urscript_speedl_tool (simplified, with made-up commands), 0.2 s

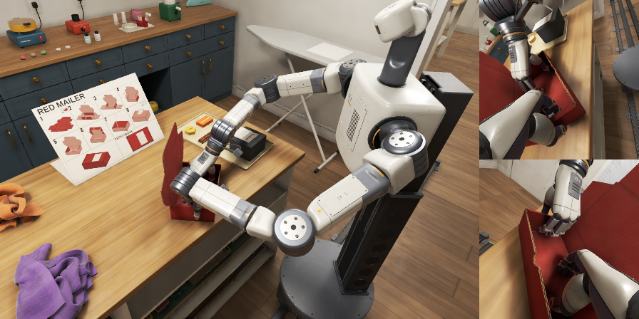R -90 846 868, 0 100 0, -74 0 -68, 50, tips 15 15 124, 21 79 125, 3 80 125, -12 80 122, -28 82 110. L -94 832 719, -1 99 -16, -5 -16 -99, 6, tips 15 -38 123, 21 -59 124, 4 -59 124, -12 -58 121, -29 -59 109. Base. Camera 1683, 3 63 77, 100 -5 0

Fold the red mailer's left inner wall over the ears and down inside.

right: speedl(in_tool([0.000, 0.000, 0.000, 0.00, 0.00, 0.00]), a=5)
right: rq_move(96)
right: set_thumb([0.000, 0.000, 0.000])
right: set_index([0.000, 0.000, 0.000])
right: set_middle([0.000, 0.000, 0.000])
right: set_ring([0.000, 0.000, 0.000])
right: set_little([0.000, 0.000, 0.000])
left: speedl(in_tool([0.000, 0.015, -0.065, 0.38, 0.01, 0.00]), a=5)
left: rq_move(225)
left: set_thumb([-0.001, 0.027, 0.001])
left: set_index([0.003, -0.021, -0.004])
left: set_middle([0.000, -0.030, 0.000])
left: set_ring([0.000, -0.025, 0.001])
left: set_little([0.000, -0.025, 0.000])
set_base([0.000, 0.000, 0.00])
